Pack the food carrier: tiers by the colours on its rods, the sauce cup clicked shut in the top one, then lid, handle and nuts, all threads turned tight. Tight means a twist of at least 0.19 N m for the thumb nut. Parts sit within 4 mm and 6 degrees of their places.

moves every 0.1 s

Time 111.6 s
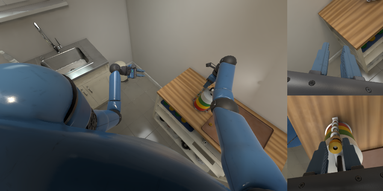C560 R624664367500600500573500568030e591606294 L502656390581550530498553415026e457648296

R500500500500445500500
R500500500500445500500
R500499499500445500500
R500499499500446500500
R500500500500446500500
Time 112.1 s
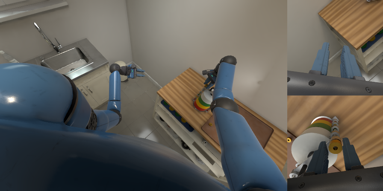C560 R624664367500600500478500597030e591606294 L502656390581550530498553415026e457648296

R500500500500445500500
R500499500500445500500
R500499500500445500500
R500499499500445500500
R499500499500445500500
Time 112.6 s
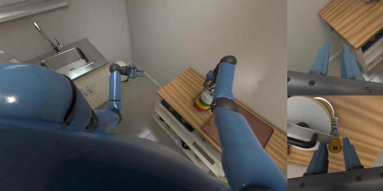C560 R624664367500600500408500539030e591606294 L502656390581550530498553415026e457648296

R500500500500445500500
R500500500500445500500
R500499500500445500500
R500500499500446500500
R500500500500445500500
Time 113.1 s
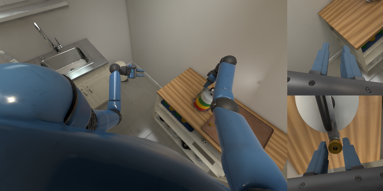C560 R624664367500600500427500432030e591606294 L502656390581550530498553415026e457648296

R500500500500445500500
R500499500500445500500
R499499499500446500500
R500499499500446500500
R500500500500445500500
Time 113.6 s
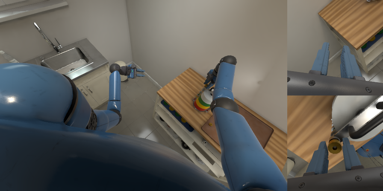C560 R624664367500600500522500402030e591606294 L502656390581550530498553415026e457648296

R500500500500445500500
R500500500500449500469
R500500500500468500500
hold
hold
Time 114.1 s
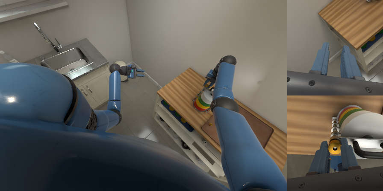C560 R624664367500600500580500440024e591605294 L502656390581550530498553415026e457648296

R500499499500500500500
hold
hold
hold
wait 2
R500499499500523500500
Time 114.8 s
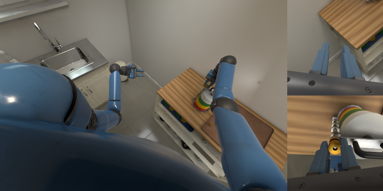C560 R624664367500600500580500440024e591606294 L502656390581550530498553415026e457648296

R500499499500546500500
R500499499500554500500
R500499499500555500500
R500499499500555500500
R500499499500555500500
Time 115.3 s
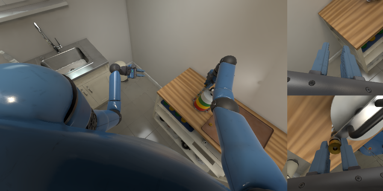C560 R624664367500600500495500400024e591606294 L502656390581550530498553415026e457648296

R500499500500555500500
R500499500500555500500
R500499500500555499500
R500499500500555499500
R500499500500555500500
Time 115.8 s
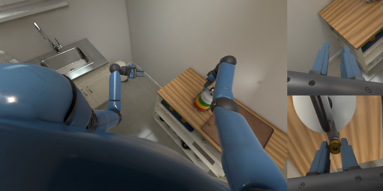C560 R624664367500600500411500454024e591606294 L502656390581550530498553415026e457648296

R500499500500554500500
R500500500500555500500
R500500500500555500500
R500500500500555500500
R500500500500555500500
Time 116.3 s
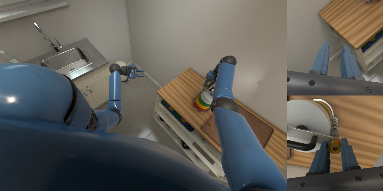C560 R624664367500600500416500554024e591606294 L502656390581550530498553415026e457648296

R500500500500555500500
R500500500500555500500
R500500500500555500500
R500500500500555500500
R500500500499554500500
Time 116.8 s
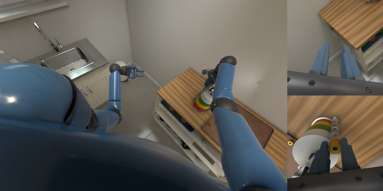C560 R624664367500600500505500600024e591606294 L502656390581550530498553415026e457648296

R500500499499554500500
R500500499500555500500
R500500499500555500500
R500500499500555500500
R500500499500555500500
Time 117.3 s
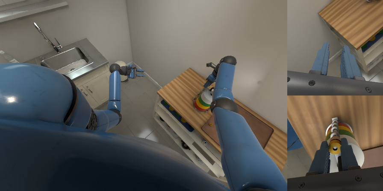C560 R624664367500600500589500546024e591606294 L502656390581550530498553415026e457648296

R500500499500555500500
R500500499500551500510
R500500499500532500506
R500500499500507500500
R500499499500478500500
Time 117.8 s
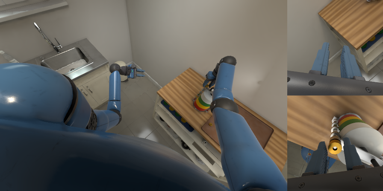C560 R624665367500600500598500480034e591606294 L502656390581550530498553415026e457648296

R500499500500456500500
R500499500500447500500
R500499500500446500500
R500500500500445500500
R500500500500445500500
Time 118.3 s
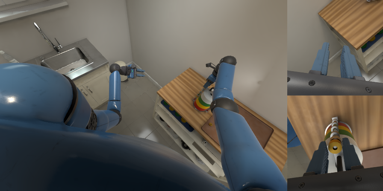C560 R624664367500600500573500568030e591606294 L502656390581550530498553415026e457648296

R500499500500445500500
R500499500500445500500
R500500500500446500500
R499500499500446500500
R499500499500445500500
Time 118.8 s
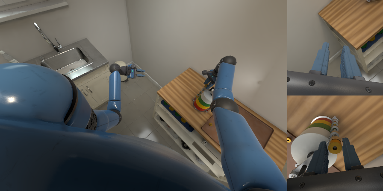C560 R624664367500600500478500598030e591606294 L502656390581550530498553415026e457648296

R500500500500445500500
R500499500500445500500
R500499500500445500500
R500500500500446500500
R500499500500446500500
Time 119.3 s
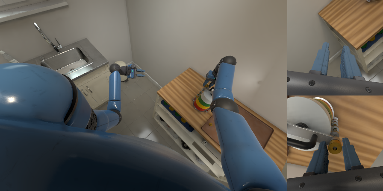C560 R624664367500600500404500529030e591606294 L502656390581550530498553415026e457648296

R500499499500445500500
R500500499500445500500
R500500499500445500500
R500499500500445500500
R500499500500446500500
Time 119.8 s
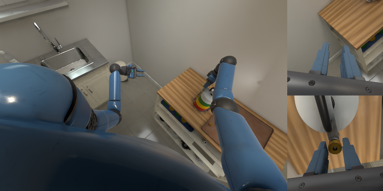C560 R624664367500600500427500432030e591606294 L502656390581550530498553415026e457648296

R500500500500446500500
R500500500500445500500
R500500500500445500500
R500500499500445500500
R500500499501445500500
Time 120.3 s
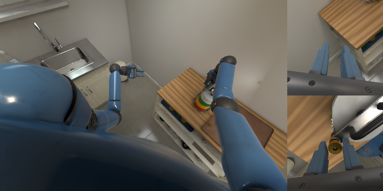C560 R624664367500600500522500402030e591605294 L502656390581550530498553415026e457648296

R500500500501445500500
R500500500500449500470
R500499500500468500500
hold
hold
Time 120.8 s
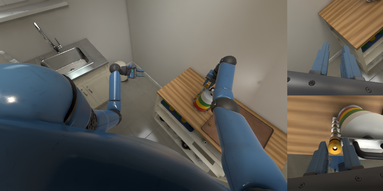C560 R624664367500600500580500440029e591606294 L502656390581550530498553415026e457648296

R500499499500500500500
R500499499
hold
hold
hold
R500499499500523500500
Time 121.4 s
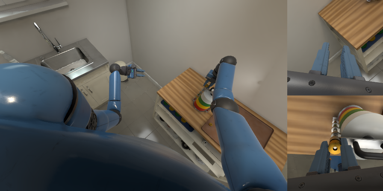C560 R624664367500600500580500440024e591606294 L502656390581550530498553415026e457648296

R500500499500547500500
R500500499500555500500
R500500499500554500500
R500500499500554500500
R500500499499555500500
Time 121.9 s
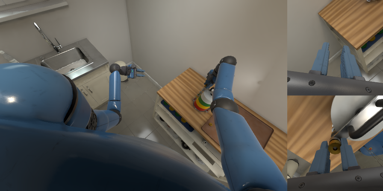C560 R624664367500600500496500400024e591606294 L502656390581550530498553415026e457648296

R500500500499555500500
R500500500500555500500
R500500500500555500500
R500500500500555500500
R500500500500555500500
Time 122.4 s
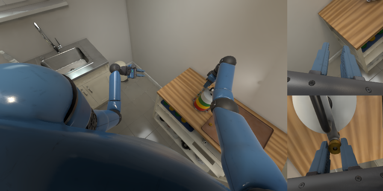C560 R624665367500600500411500454024e591606294 L502656390581550530498553415026e457648296

R500500500500554500500
R500500500500555500500
R500500500500555500500
R500500500500555500500
R500500500500555500500
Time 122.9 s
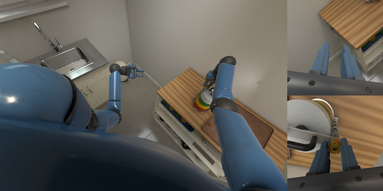C560 R624665367500600500416500554024e591606294 L502656390581550530498553415026e457648296

R500500500500555500500
R500500500500555500500
R500500500500555500500
R500500500500554500500
R500500500500555500500
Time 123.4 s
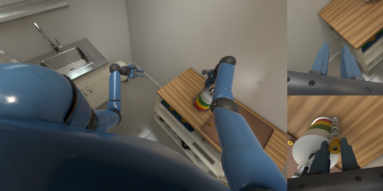C560 R624665367500600500504500600024e591606294 L502656390581550530498553415026e457648296

R500500499500555500500
R500500499500555500500
R500500499500555500500
R500500499500555500500
R500500499500554500500
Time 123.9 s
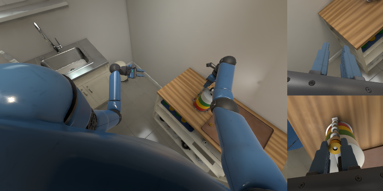C560 R624665367500600500589500546024e591606294 L502656390581550530498553415026e457648296

R500500499500554500500
R500500499500551500510
R500500499500532500506
R500500499500512500500
hold
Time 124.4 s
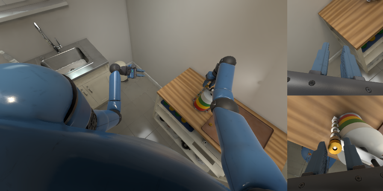C560 R624665367500600500597500478034e591606294 L502656390581550530498553415026e457648296

R500499500
hold
hold
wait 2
R500492500
R500482500
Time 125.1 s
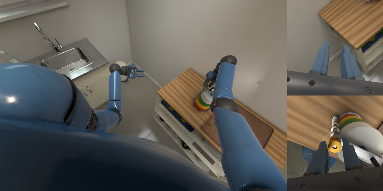C560 R624662367500600500597500478030e591606294 L502656390581550530498553415026e457648296

R501470500501497500500
R503463497502492499500
R508472489504481497500
R511487480506469494500
R511497474507463492500
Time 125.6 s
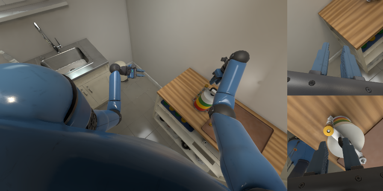C560 R627649362504600507600496506030e591613289 L502656390581550530498553415026e457648296

R509502470506462491500
R506503466505461489500
R503501464505462487500
R501498461503462486500
R499496460501463485500
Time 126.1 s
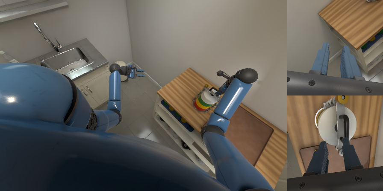C560 R630649342516595525561470573030e586634270 L502656390581550530498553415026e457648296

R499501464499463485500
R502507471496462486500
R506514479492462487500
R509520484490463488500
R512526489489463490500
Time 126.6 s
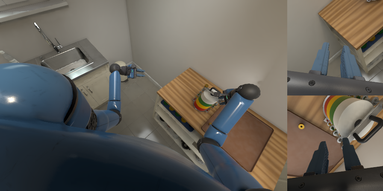C560 R633656328519594528490474596030e582643257 L502656390581550530498553415026e457648296

R513529491488462491500
R513531492488462492500
R512534492488462493500
R512535491488461495500
R511536490488461496500
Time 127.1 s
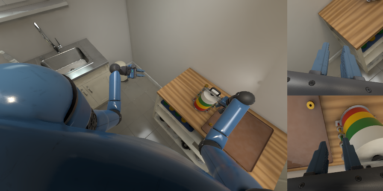C560 R640675324514597519425498566030e584643254 L502656390581550530498553415026e457648296

R510536489489461496500
R509536488490461497500
R507536487490461499500
R506536485491461499500
R505535483492460500500
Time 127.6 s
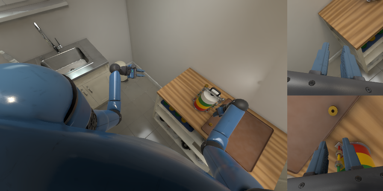C560 R644693317508599509400508505030e586643253 L502656390581550530498553415026e457648296

R503535482493460501500
R502534482494462502500
R500532482495464503500
R499523486496473502500
R499514491498483501500
